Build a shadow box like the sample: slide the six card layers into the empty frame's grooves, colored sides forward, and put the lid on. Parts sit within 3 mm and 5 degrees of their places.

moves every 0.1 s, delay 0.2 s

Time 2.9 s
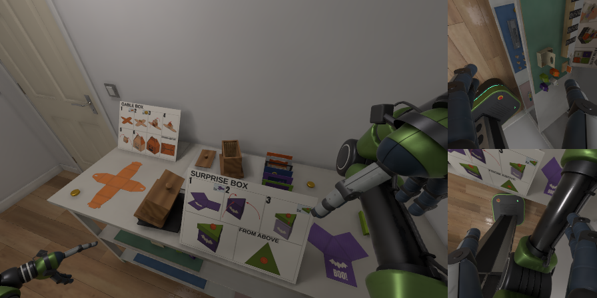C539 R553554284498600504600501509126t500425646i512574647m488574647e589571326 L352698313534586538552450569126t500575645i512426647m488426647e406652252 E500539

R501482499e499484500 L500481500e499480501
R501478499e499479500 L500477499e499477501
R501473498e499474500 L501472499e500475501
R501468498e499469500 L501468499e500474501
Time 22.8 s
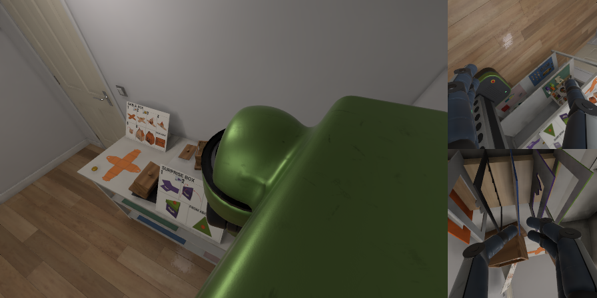C546 R516704412447585507466486407014t500484645i512515646m488515646e517655309 L362696128479586546457450575126t500575645i512426647m488426647e438649153 E433546

R501513499
hold
R501503500
hold
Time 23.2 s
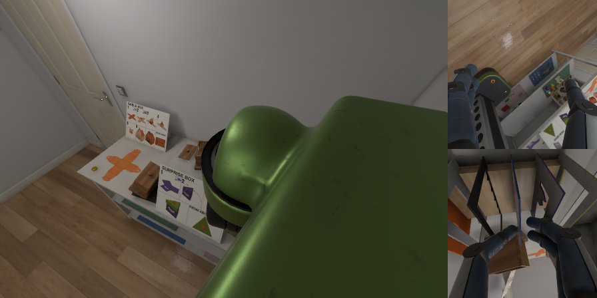C546 R516710411447585506466486407014t500484645i512515646m488515646e517655308 L362696128479586546457450575126t500575645i512426647m488426647e438649153 E433546

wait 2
Rt500505500i500496500m500496500
hold
Rt500505500i500495500m500495500
Rt500505500i500495500m500495500
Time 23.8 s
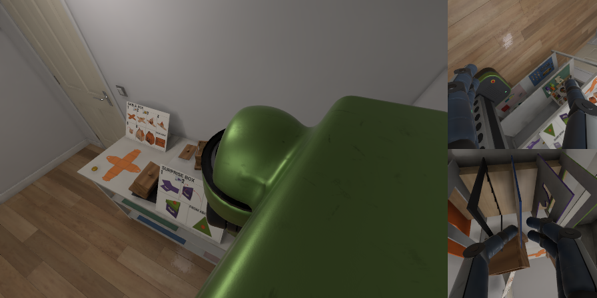C546 R516711411447585507466486407010t500486645i512513646m488513646e517655308 L362696128479586546457450575126t500575645i512426647m488426647e438649153 E433546

Rt500505500i500495500m500495500
Rt500505500i500495500m500495500
R501495499t500501500i500499500m500499500
R501485499t500513493i500490495m500490495
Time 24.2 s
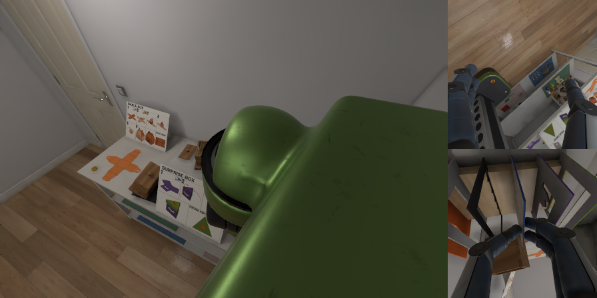C546 R516711411447585507466486407000t500491646i512509647m488509647e517655308 L362696128479586546457450575126t500575645i512426647m488426647e438649153 E433546

R500468500t500524484i500481489m500481489
R499448501t500531477i500475485m500475485
R496433503t500530479
R490426505t500529480i500475486m500475486
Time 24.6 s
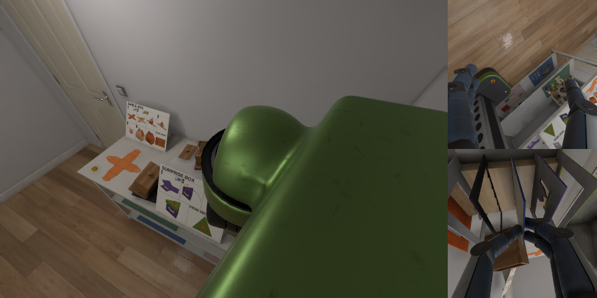C546 R516704411447585507466486407000t500494644i512507646m488507646e517655308 L362696128479586546457450575126t500575645i512426647m488426647e438649153 E433546

R483434508499502500500
R477450512499505501500t500528481
R471469517500511501500
R465485522501518501500
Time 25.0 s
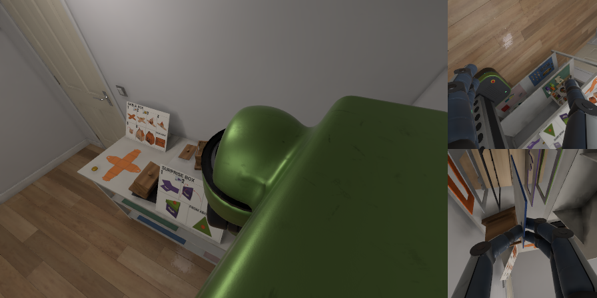C546 R513682413447585507465487407000t500494644i512507646m488507646e517654312 L362696128479586546457450575126t500575645i512426647m488426647e438649153 E433546

R461495527501525501500
R460498531502529501500
R460499534502531501500
R460499535502532501500
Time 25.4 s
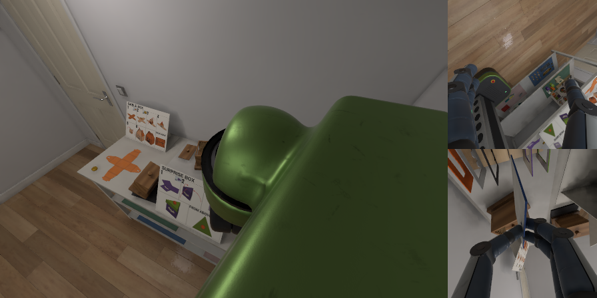C546 R500674422450584520444486418000t500494644i512507646m488507646e512653316 L362696128479586546457450575126t500575645i512426647m488426647e438649153 E433546

R461499535502532501500
R462499535502532501500
R466500532502532501500
R470500529502533501500
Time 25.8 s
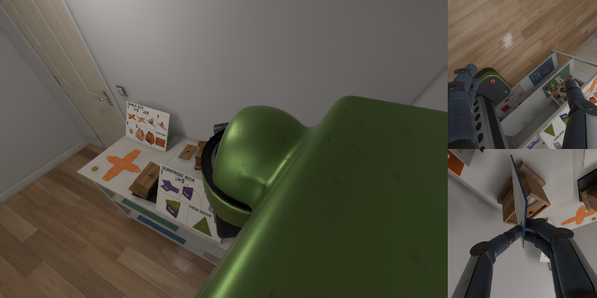C546 R486674435461583539418487445000t500494644i512507646m488507646e504650323 L362696128479586546457450575126t500575645i512426647m488426647e439649153 E433546

R476500523502531501500
R481501518502528501500
R488502511502522500500
R493502506501515500500
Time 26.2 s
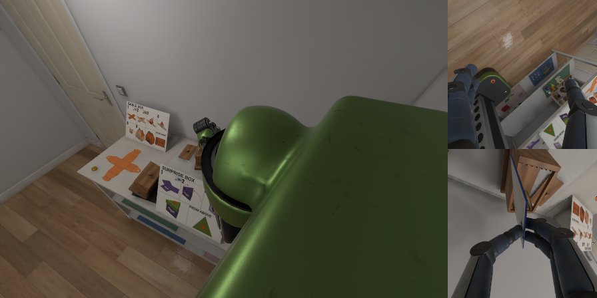C546 R476675445478582553403487480000t500494644i512507646m488507646e495644332 L362696128479586546457450575126t500575645i512426647m488426647e439649153 E433546

R498502502501509500500
R500501500
hold
hold
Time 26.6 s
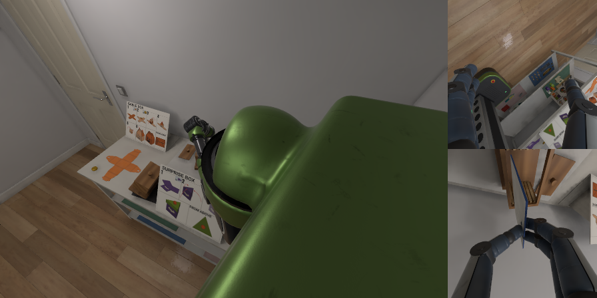C546 R473676448488581557401487497000t500494644i512507646m488507646e492641335 L362696128479586546457450575126t500575645i512426647m488426647e439649153 E433546

hold
R501502500500499501500
R502504500500499502500
R502506500500499503500
R502505500
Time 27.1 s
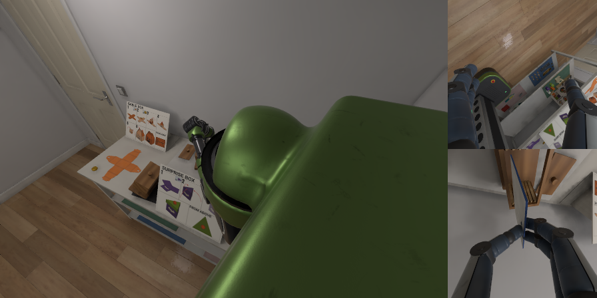C546 R473676448487581558401487497000t500494644i512507646m488507646e492642335 L362696128479586546457450575126t500575645i512426647m488426647e439649153 E433546

R501505499t500527482i500474485m500474485
R501505499
R501506498
R501505497
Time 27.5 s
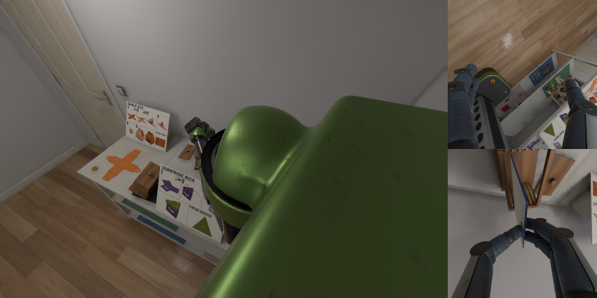C546 R473678448485581557401484497000t500494644i512507646m488507646e493642335 L362696128479586546457450575126t500575645i512426647m488426647e439649153 E433546

R501504496
R501502497499500500500
R501502499498500500500
R501502501497500500500
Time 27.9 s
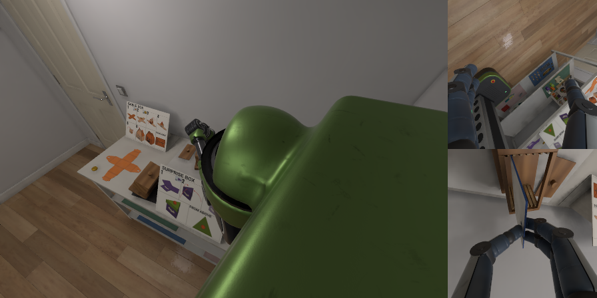C546 R473680447485581557401484497000t500494644i512507646m488507646e493642334 L362696128479586546457450575126t500575645i512426647m488426647e439649153 E433546

R501503502496500500500
R501504503
R501505503497500501500
R501505502
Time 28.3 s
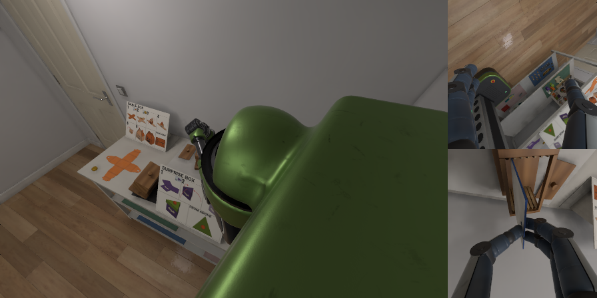C546 R473681448485583555401484497000t500494644i512507646m488507646e493641336 L362696128479586546457450575126t500575645i512426647m488426647e439649153 E433546

R501505502498500500500
R501504501
hold
hold
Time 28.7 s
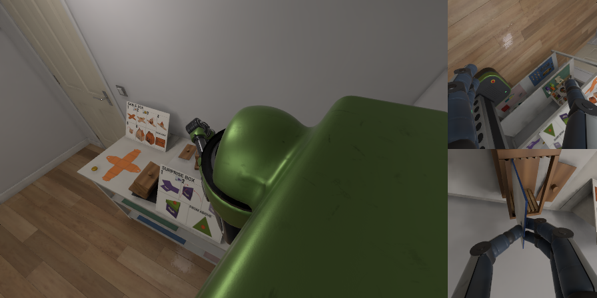C546 R473683449485584552401484498000t500494644i512507646m488507646e492640338 L362696128479586546457450575126t500575645i512426647m488426647e439649153 E433546

hold
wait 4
R501502499
R501508499
R501517499500499501500
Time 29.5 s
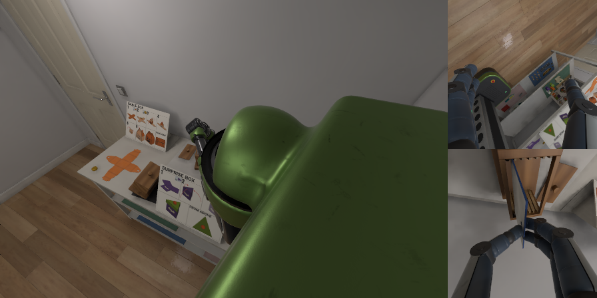C546 R473684449485584552401484498000t500494644i512507646m488507646e492640338 L362696128479586546457450575126t500575645i512426647m488426647e439649153 E433546

R501525500
R502530500t500527483i500474484m500474484
R501530499
R501524499
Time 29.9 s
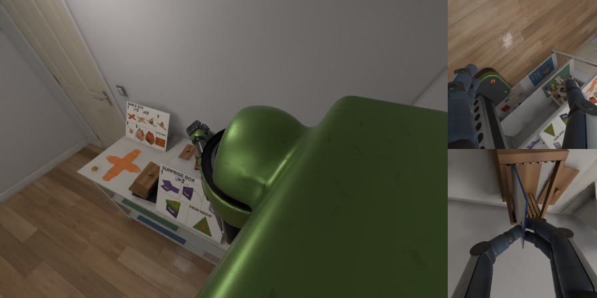C546 R473690449484584552401483497000t500494644i512507646m488507646e493640338 L362696128479586546457450575126t500575645i512426647m488426647e439649153 E433546

R501517499
hold
R501503500
hold
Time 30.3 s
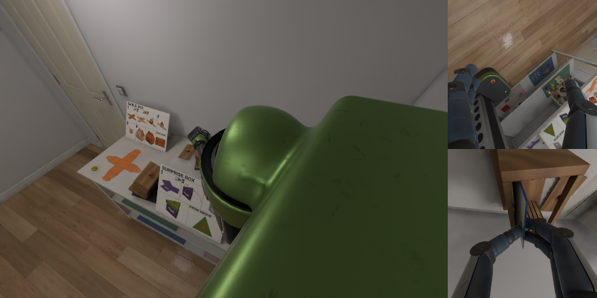C546 R473699449484584552401483497000t500494644i512506646m488506646e492640338 L362696128479586546457450575126t500575645i512426647m488426647e439649153 E433546

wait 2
Rt500514493i500486493m500486493
R501498499t500501500i500499500m500499500
R501497499t500499500i500501500m500501500
R501497499t500498500i500503500m500503500
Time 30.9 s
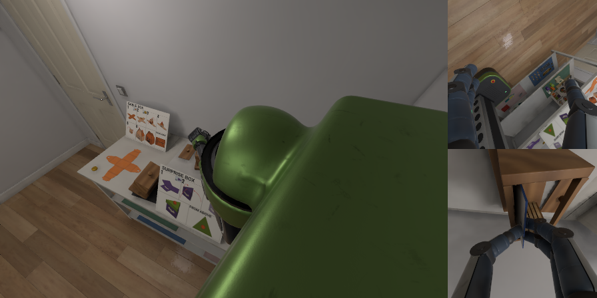C546 R473699449484584552401483497000t500493644i512507646m488507646e492640338 L362696128479586546457450575126t500575645i512426647m488426647e439649153 E433546

R501494499t500497499i500503499m500503499
R502490499500499500500t500494500i500505500m500505500
R509484498499495499500t500494500i500505500m500505500
R518480497498489498500t500495501
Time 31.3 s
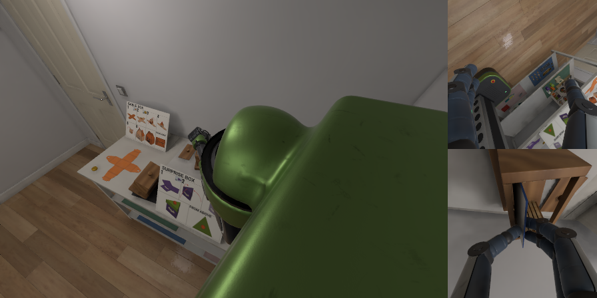C546 R473697449484584552401483497004t500489644i512511646m488511646e493640338 L362696128479586546457450575126t500575645i512426647m488426647e439649153 E433546

R533484495497480498500
R545490493497473497500
R557496491496469497500
R562497490496467497500
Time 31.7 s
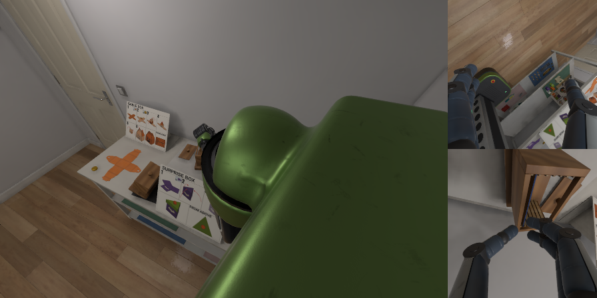C546 R483692447476586545404485477013t500485645i512514646m488514646e499643334 L362696128479586546457450575126t500575645i512426647m488426647e439649153 E433546

R565498489496466496500
R566500489496465496500
R565503490496465496500
R563508490496465496500
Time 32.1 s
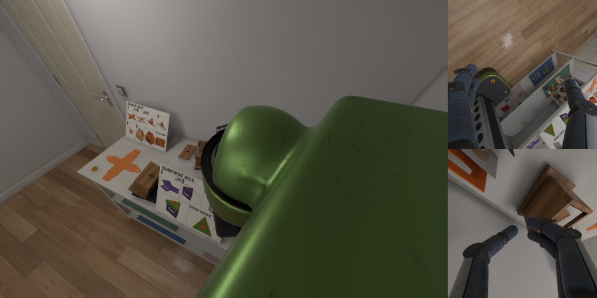C546 R501692443466589530417487445013t500485645i512515646m488514646e507646331 L362696128479586546457450575126t500575645i512426647m488426647e439649153 E433546

R556518491496467496500
R547527492496469496500
R532527495497476497500
R520522497499483498500
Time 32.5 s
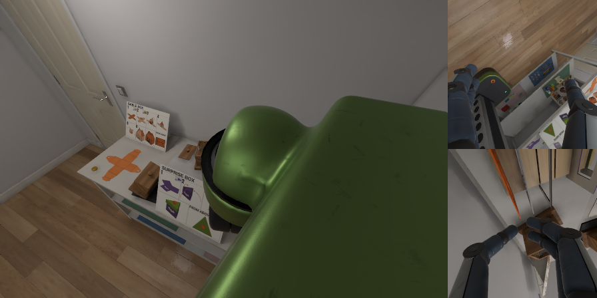C546 R524697439461592507450485415013t500485645i512515646m488514646e520643336 L362696128479586546457450575126t500575645i512426647m488426647e438649153 E433546

R509513498500491499500
R504505498
R501500498500499500500
hold
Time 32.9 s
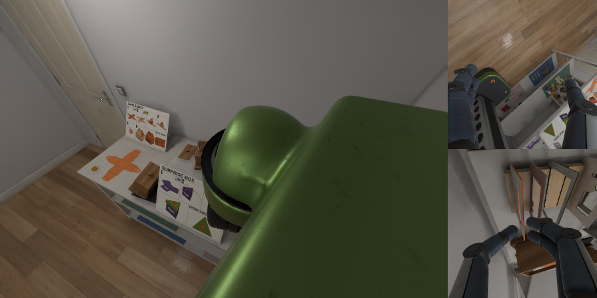C546 R529703438462593500463485408013t500485645i512515646m488514646e523640339 L362695128479586546457450575126t500575645i512426647m488426647e438649153 E433546

hold
R500501499
R499503498500499500500
R499510498
R500515498
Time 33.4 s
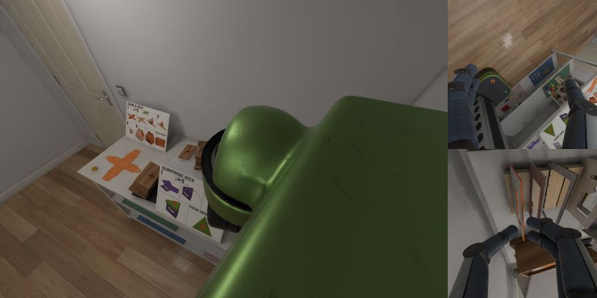C546 R529704438462593500463485408013t500485645i512515646m488514646e523640339 L362696128479586546457450575126t500575645i512426647m488426647e438649153 E433546

R501516499
R501513500
R501508500
hold
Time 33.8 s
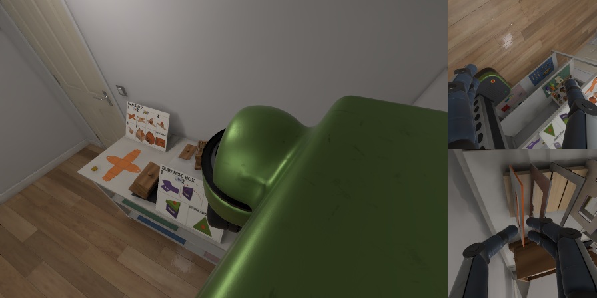C546 R528709438462593499464485408013t500485645i512515646m488514646e523639340 L362696128479586546457450575126t500575645i512426647m488426647e438649153 E433546

hold
hold
Rt500503501i500497501m500497501
Rt500504501i500496501m500496501
